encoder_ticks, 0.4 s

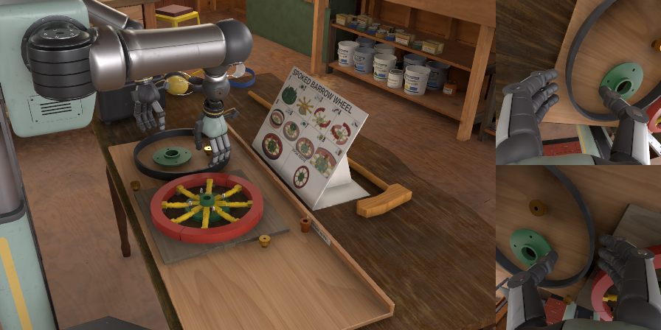R joints 88 -8 -117 77 -51 9 -113, 457 160 837, -7 21 -98, 35 -91 -22, 64, tips 0 -42 145, 23 40 146, 0 40 146, -23 40 146. L joints 97 89 -128 116 -53 -3 -137, 359 414 835, 8 -23 -97, 34 -91 24, 64, tips 0 42 145, 23 -39 147, 0 -39 147, -23 -39 147. Torso joints 773. Base. Camera 20 -1168 1587, 34 80 -49, 92 -40 0
3055,1951,717,2925,1464,2145,765,64,0,-42,145,23,40,146,0,40,146,-23,40,146,3157,3060,594,3367,1450,2017,485,64,0,42,145,23,-39,147,0,-39,147,-23,-39,147,773,0,0,2048

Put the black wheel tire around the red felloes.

3052,1952,715,2925,1467,2140,765,65,0,-43,145,23,40,146,0,40,146,-23,40,146,3157,3060,594,3366,1451,2018,485,64,0,42,145,23,-39,147,0,-39,147,-23,-39,147,773,0,0,2048
